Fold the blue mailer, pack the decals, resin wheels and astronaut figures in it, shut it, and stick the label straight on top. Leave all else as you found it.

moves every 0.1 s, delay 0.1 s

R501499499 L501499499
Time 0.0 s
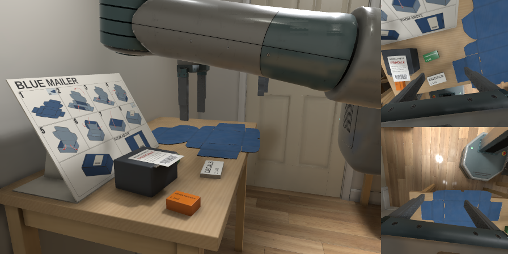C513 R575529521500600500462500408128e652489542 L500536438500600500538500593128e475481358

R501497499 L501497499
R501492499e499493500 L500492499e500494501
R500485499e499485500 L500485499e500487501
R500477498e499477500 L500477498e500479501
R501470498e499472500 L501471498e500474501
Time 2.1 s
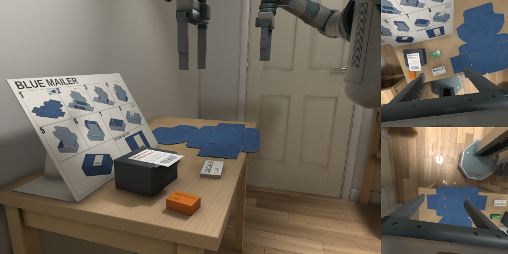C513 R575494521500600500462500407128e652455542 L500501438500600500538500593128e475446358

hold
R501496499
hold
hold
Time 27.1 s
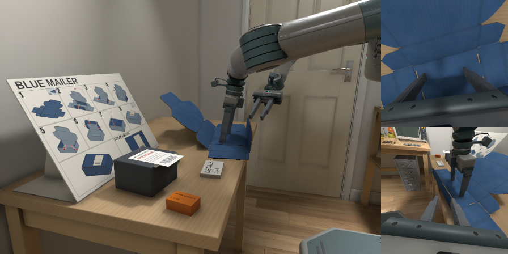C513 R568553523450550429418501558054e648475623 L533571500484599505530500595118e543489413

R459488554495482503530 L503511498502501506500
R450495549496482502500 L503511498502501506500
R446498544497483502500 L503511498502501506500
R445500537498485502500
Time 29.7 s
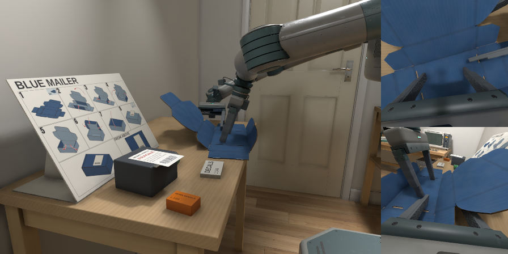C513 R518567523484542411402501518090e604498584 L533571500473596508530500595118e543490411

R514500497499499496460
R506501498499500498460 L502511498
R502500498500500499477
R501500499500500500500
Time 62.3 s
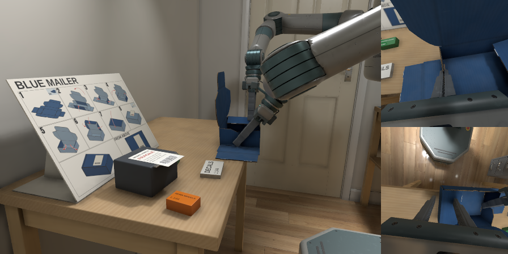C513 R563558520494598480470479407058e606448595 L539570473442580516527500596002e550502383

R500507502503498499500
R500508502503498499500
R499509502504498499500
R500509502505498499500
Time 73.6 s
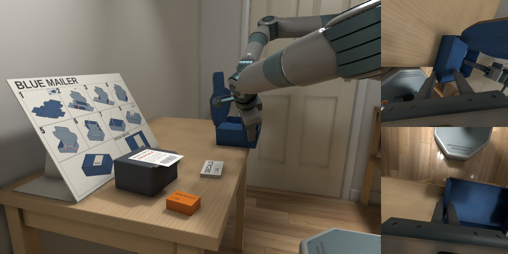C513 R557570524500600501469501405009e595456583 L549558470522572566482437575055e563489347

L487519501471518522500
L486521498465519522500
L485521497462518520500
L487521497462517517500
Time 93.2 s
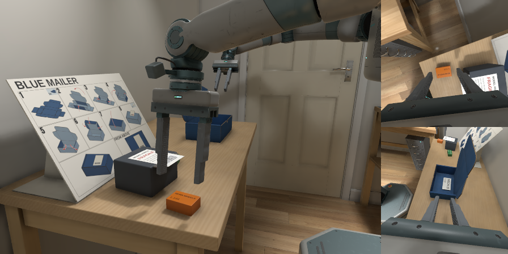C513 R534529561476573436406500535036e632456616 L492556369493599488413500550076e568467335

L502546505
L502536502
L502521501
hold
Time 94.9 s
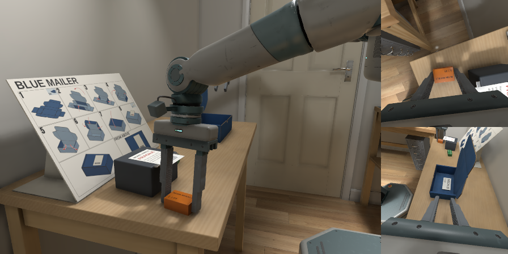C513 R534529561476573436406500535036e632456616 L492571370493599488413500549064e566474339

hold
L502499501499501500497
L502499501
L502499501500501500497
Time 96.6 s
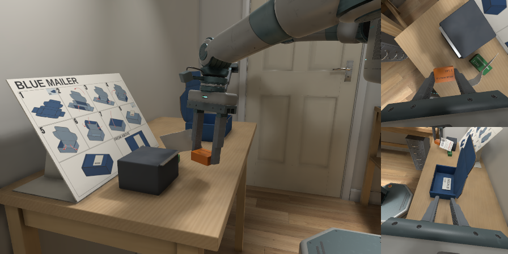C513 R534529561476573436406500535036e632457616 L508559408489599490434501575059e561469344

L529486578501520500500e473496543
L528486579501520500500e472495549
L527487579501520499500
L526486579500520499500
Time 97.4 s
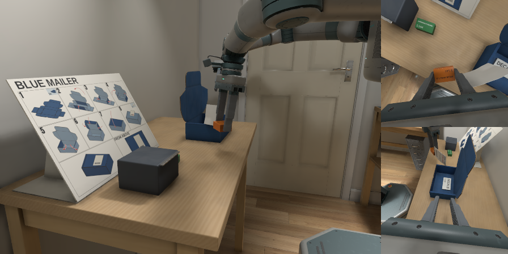C513 R534529561476573436406500535036e632456616 L525551459486599495474501597059e544467376

L516489582501522500500
L515491582501522500500
L512494582501522500500
L508496583500523500500
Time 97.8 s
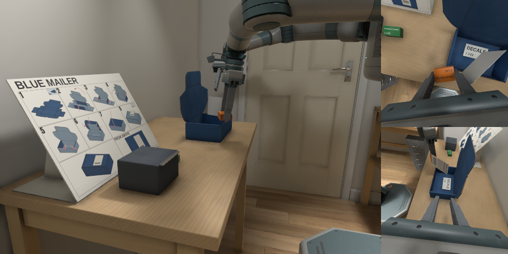C513 R534529561476573436406500535036e632456616 L530547486486599499499501600059e540466399

L504497583500523500500
L502500581501523500500
L500512571501520500500
L499527557501517501500
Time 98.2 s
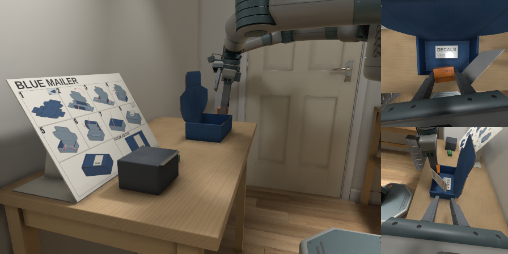C513 R534529561476573436406500535036e632456616 L532547513487599502524501597059e541466424

L498545536501511501500
L499556517
L499557503
L499549498
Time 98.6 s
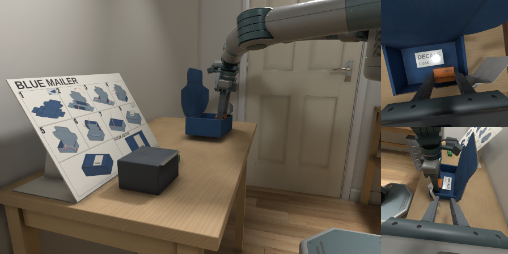C513 R534529561476573436406500535036e632456616 L531561525488599504536501593059e545474439

L500530498
hold
hold
hold
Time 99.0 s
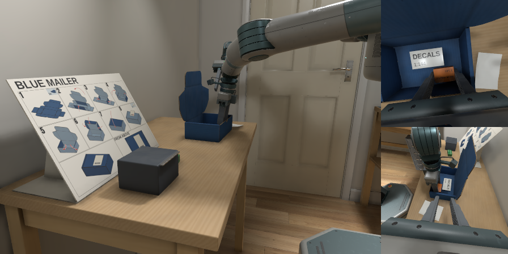C513 R534529561476573436406500535036e632456616 L531571525487599505536500593059e546482440

hold
hold
L500499499
hold
hold
hold
L501499499
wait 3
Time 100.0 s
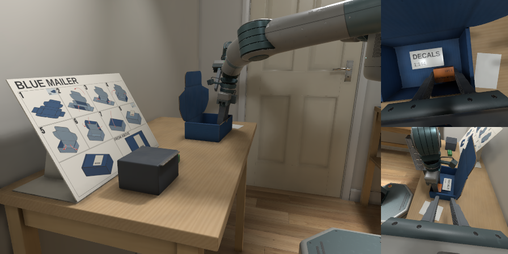C513 R534529561476573436406500535036e632456616 L531571525487599505536500593059e546482440

L501499499500500500512
hold
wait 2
L500493499
L500473498
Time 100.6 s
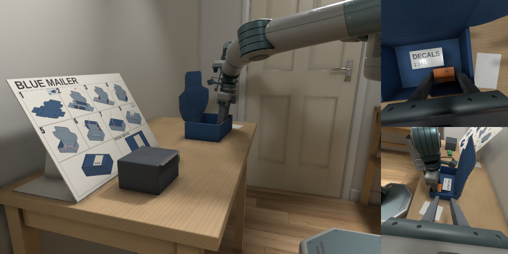C513 R534529561476573436406500535036e632456616 L531571525487599504536500593071e546482440

L498449497
L494433492
L489434484500499500500
L476453467500498500500
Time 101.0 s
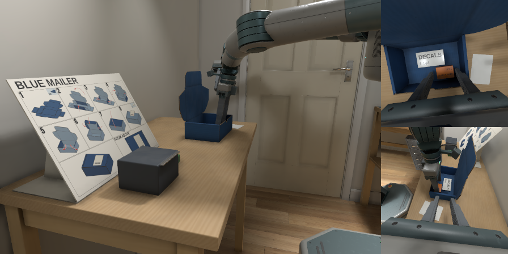C513 R534529561476573436406500535036e632456616 L531559525487599505536500593071e544474438

L465475451500497500500
L459491438500497499500
L460498431500497499500
L464500428500497500500
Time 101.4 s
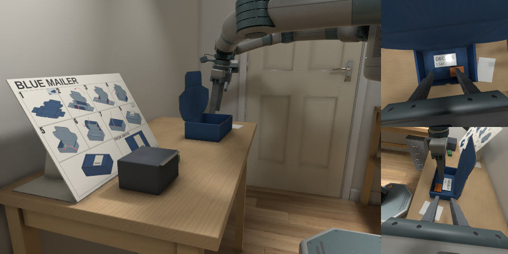C513 R534529561476573436406500535036e632456616 L521547512487599504534500594071e541467425

L467501426500497500500
L470503425500497500500
L470504424500497500500
L472505424500497500500
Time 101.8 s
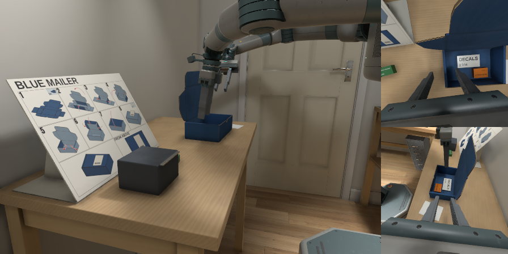C513 R534529561476573436406500535036e632456616 L509548489487599504531500595071e540467404

L472505424499497500500
L472506424499497500500
L471507425499496500500
L470508425500496500500
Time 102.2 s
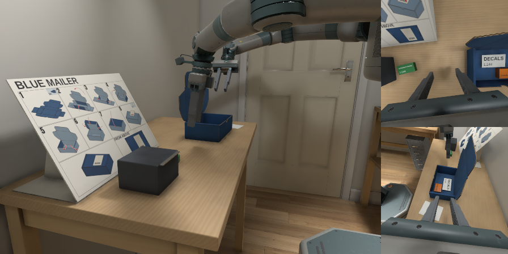C513 R534529561476573436406500535036e632456616 L500550465487599504528500596071e542468385

L468508427500496500500e513501461
L464509429
L463508436500497501500
L473506455
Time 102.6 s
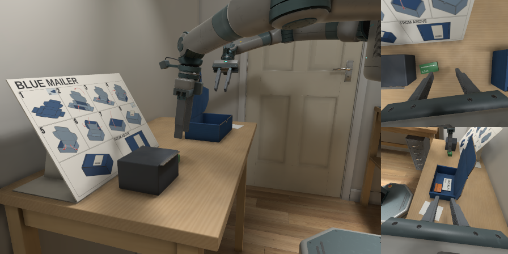C513 R534529561476573436406500535036e632456616 L489553441487599503524500597071e546468371

L486503476
hold
hold
hold
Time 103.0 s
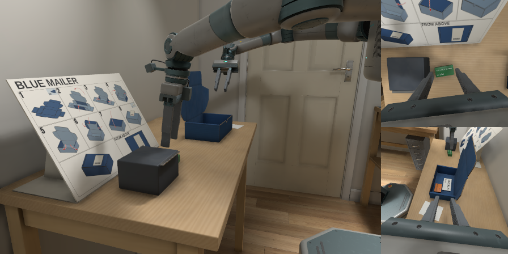C513 R534529561476573436406500535036e632456616 L482554430487599503522500598071e548469367

L501502500500500500515
L503517501
L504535502
L504545502
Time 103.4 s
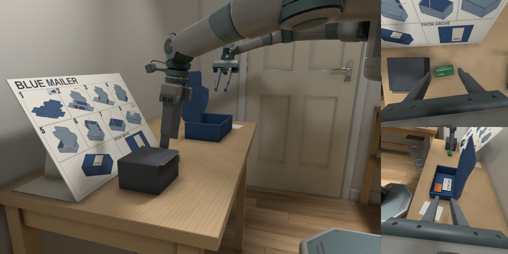C513 R534529561476573436406500535036e632456616 L482556430486599503522500598086e548470367

L503544501
L502530500
L502516500
hold
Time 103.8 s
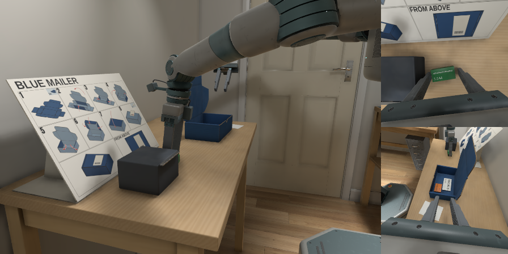C513 R534529561476573436406500535036e632456616 L483570430487599503522500598086e548477369

hold
hold
L501500499500500500497
hold
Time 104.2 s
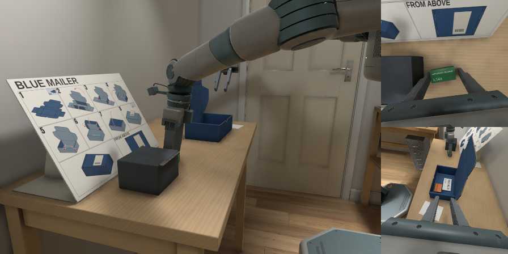C513 R534529561476573436406500535036e632456616 L483571430487599503522500598086e548478369

L501500499500500500497
L501500500
L501500500500500500497
L501500500
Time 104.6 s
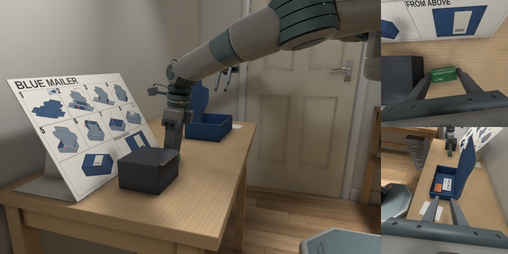C513 R534529561476573436406500535036e632456616 L483571430487599503522500598080e548478369

L501500500500500500497
L501500500
L501500500500500500497
L501501500
hold
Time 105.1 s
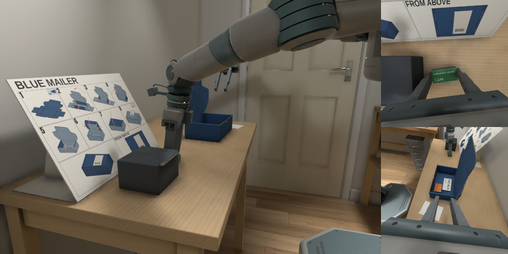C513 R534529561476573436406500535036e632456616 L483571430487599503522500598074e548478370

hold
L504484506
L509468516
L517460535500502501500
L525464552500503501500
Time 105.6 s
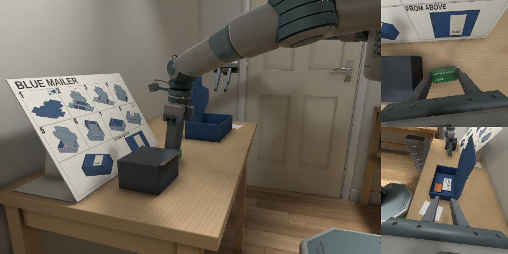C513 R534529561476573436406500535036e632456616 L484566433487599503522500598074e548476370

L530471565500504500500
L531474570500504500500e485488542
L531474572500505499500
L531473571500505500500
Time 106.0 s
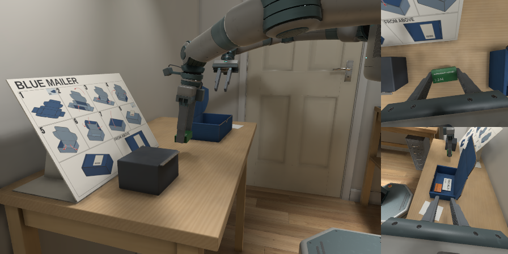C513 R534529561476573436406500535036e632456616 L493557453486599503526500597074e545472377

L531473570500505500500
L532474570500505500500
L535478570500505499500
L538483570500505499500
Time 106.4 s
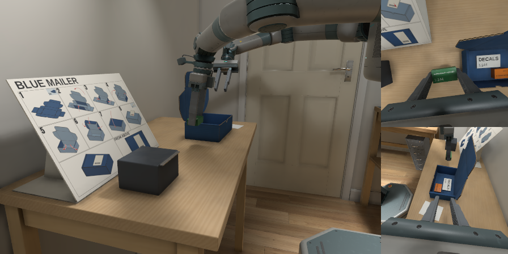C513 R534529561476573436406500535036e632456616 L503549476486599504531501595074e541467392

L542490568500506500500
L545500564501506500500
L542517552501505500500
L535534539
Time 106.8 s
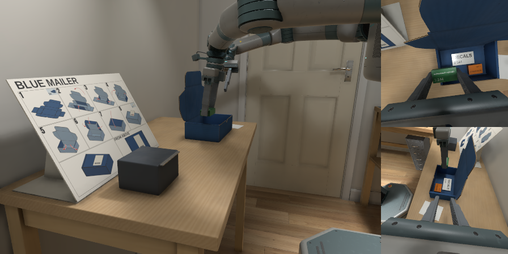C513 R534529561476573436406500535036e632456616 L516546498487599505537501593074e540466410

L522549522
L511557510501501500500
L504554502
L502546499
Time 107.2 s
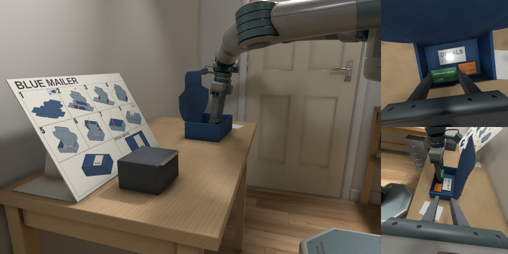C513 R534529561476573436406500535036e632456616 L523562506487599505539500592074e541474420

L501529499
hold
hold
L501502499500500500500
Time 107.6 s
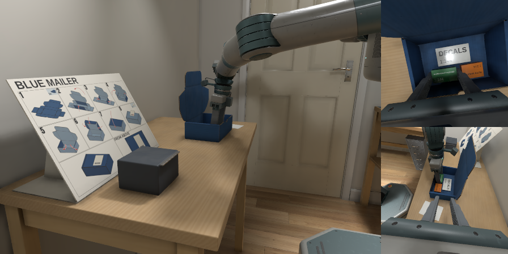C513 R534529561476573436406500535036e632456616 L523571506487599505539500592074e542481421

hold
hold
L500499499
hold
hold
hold
L501499499
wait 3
R500497498491505492500 L501499499500500500510
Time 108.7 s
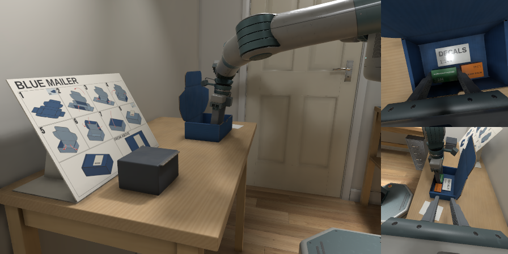C513 R534529561476573436406500535036e632456616 L523571506487599505539500592074e542481421

R499496498483510485500 L501495499
R498495498476514479500 L501476499
R497494498474515477500 L500454499
R497493498473515476500 L498435495500499500500
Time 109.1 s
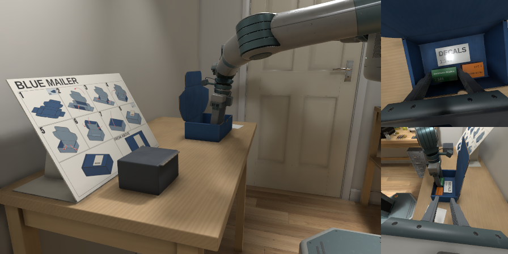C513 R534528561479566428411517542036e630460615 L524569506487599505539500592084e542481421

R496492497473515476500 L495430489500497500500
R495492497473515476500 L486439473500492500500
R494492498474515476500e488526490 L477452458500486499500
R494493500474516476500e493525493 L469461447501479498500
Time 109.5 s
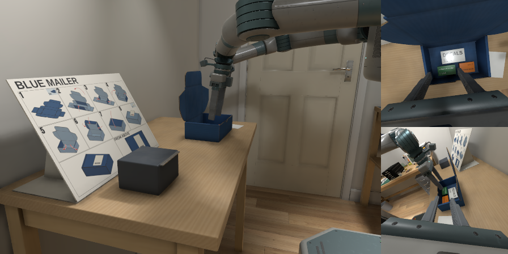C513 R532526560481547414428553545036e627469613 L522549504487599505537500593084e540468416

R493492500474516476500e495525494 L467465448502474495500
R494493500473516476500e500526496 L470466458504469493500
R493492501473515476500 L473468470505466491500
R493493502473515475500 L477469480506465489500
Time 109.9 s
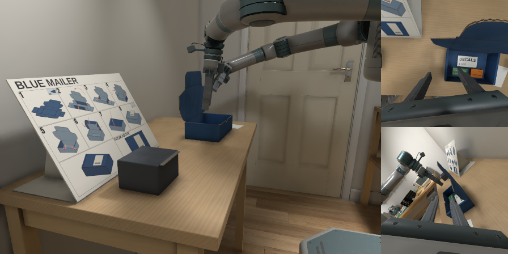C513 R530524561475526407454581535036e626476612 L511537488490599504511497599084e540462403

R492493501475514474500 L479471485506465488500
R492493499477512471500 L479470487507465488500
R491491497479510469500 L480471488506465489500
R491491495482507467500 L479472492506465490500
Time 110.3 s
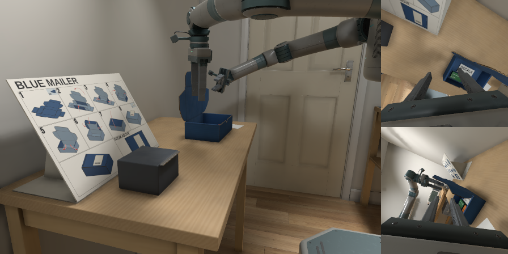C513 R527522562465508407484598514036e628482612 L504527483500600509471492595084e540460399

R491491494484504465500e489493494 L478476496505465490500
R491491494485502465500e485490492 L476482505502464491500
R491492493485501464500e483489490 L475489514499464492500
R491491493485502464500 L474495524496464493500
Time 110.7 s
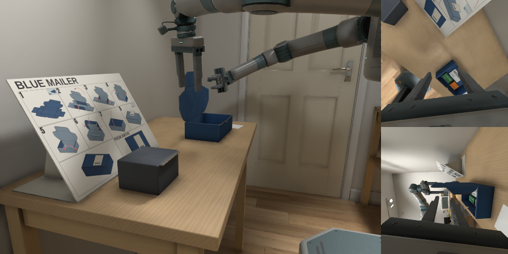C513 R524520560461503408523597494036e627481611 L496519481507598516435493576084e540458400

R491491494485502464500 L476499529494465495500
R491491493485501464500 L483501523495475497500
R491491492485501464500
R491491492485501464500
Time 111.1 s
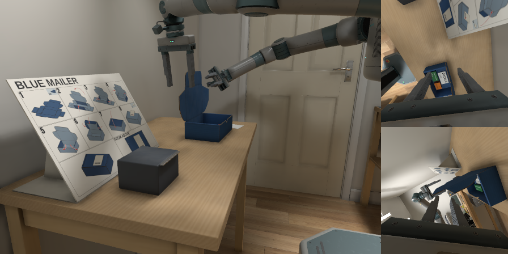C513 R521517558461503408559578477036e623477609 L488519490509599514411502546084e540456417

R491490491486501464500
R491490491486501464500e484490489
R491491492486501463500e482490488
R491491494485502463500e484490489
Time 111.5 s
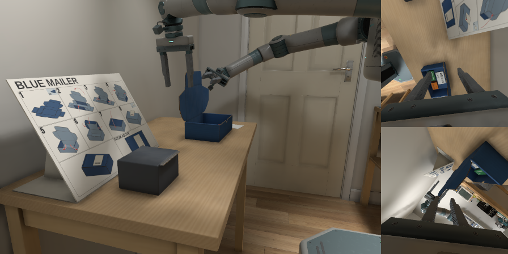C513 R517515556461503408584544466036e620474607 L487519490508599513409502542084e540456419

R492492493486501465500
R495493494490501475500
hold
hold
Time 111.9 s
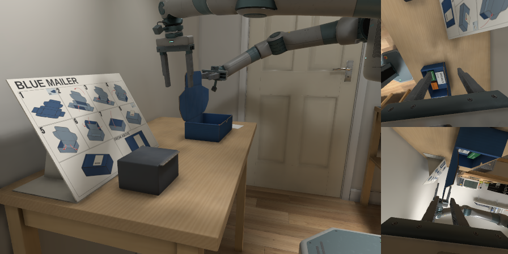C513 R514513554461503408592503461036e616470605 L487519491508599513409502542084e540456419

hold
R501499499 L501499499
hold
R497499491499500500500 L502507501500499499460
R490499478499500499500 L503522505499499498460
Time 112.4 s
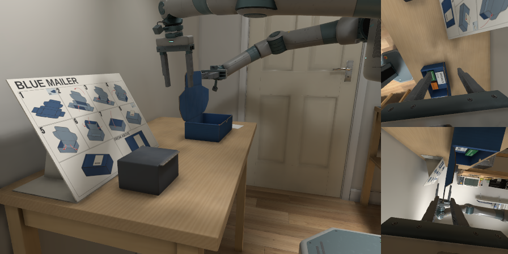C513 R514512554461504408592499461036e616470605 L487519490508599513409502542084e540456419

R485500466499500498500 L505535507499500498464
R483500460 L505541507
R487501466 L504534504
R493499478 L503520501
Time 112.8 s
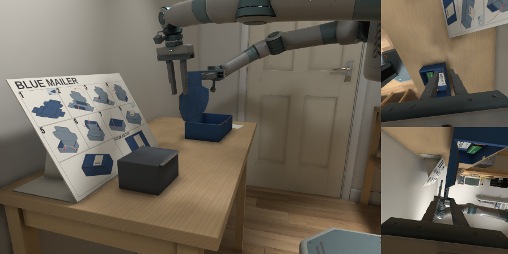C513 R510513546462503408592497461036e612471601 L488528493510599512409504542036e540461422

hold
hold
L502500499
hold
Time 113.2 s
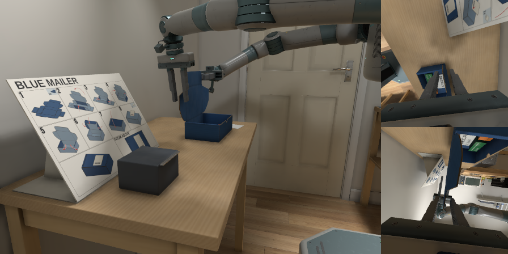C513 R508513541461503408592497461036e610471600 L489533493510599512409504542036e540464422

hold
hold
R501499498 L501499498
L502499497
hold
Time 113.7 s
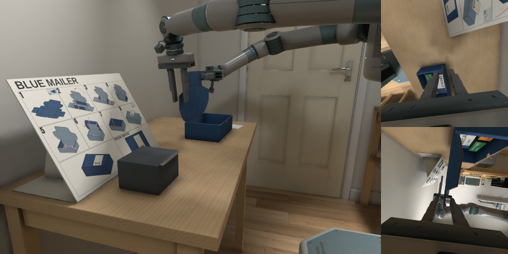C513 R508513541461503408592497461036e610471600 L489533493510599512409504542036e540464422

hold
hold
hold
R501498499500500500464 L501499499500500500464
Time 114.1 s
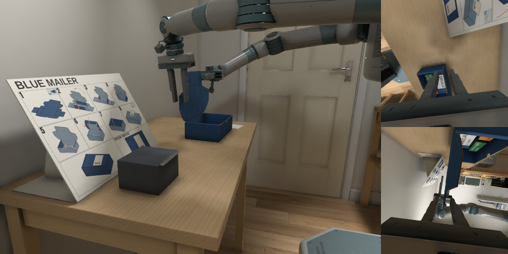C513 R508513541461503408592497461036e610471600 L489533493510599512409504542036e540464421

hold
hold
hold
hold
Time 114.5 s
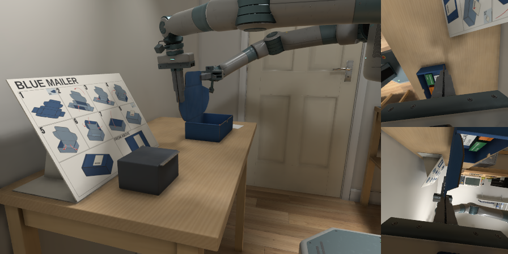C513 R508513541462503408592496462002e610471600 L488533493510599512409504542002e540464422

hold
R505499497505500513500
R508500495510500525500e506503504
R512501494515500536500
R513502494516499539500
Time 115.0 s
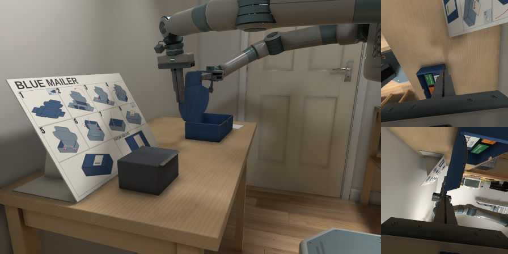C513 R509513540462503408592508462002e611471601 L488533493510599512409504542002e540464421

R512504494517498541500
R512506495517498541500
R511507495517498541500
R511509495517498541500e506515502
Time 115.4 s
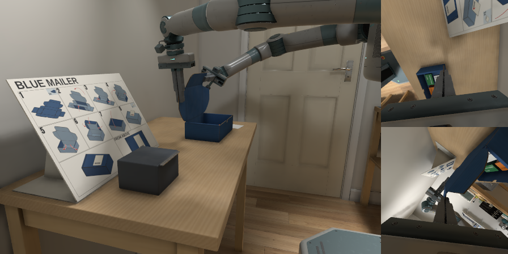C513 R512514539461503408579552468002e616474604 L488533493509599512409503542002e540464421

R510510496517498540500
R509511496518497540500
R507512496518497540500
R506513497518497540500
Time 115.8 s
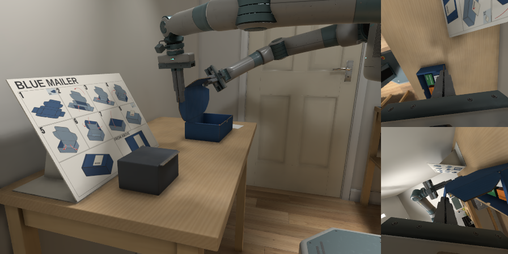C513 R515517538460502408547586481002e619478606 L489533493509599512410503542002e540464421

R505514497518497540500
R504514498518497537500
R504511498514497527500
hold
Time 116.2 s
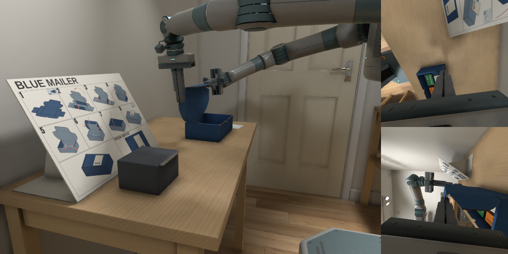C513 R516520538459501409504600500002e621485606 L489533493509599512410503542002e540464421

hold
R503503498
hold
hold
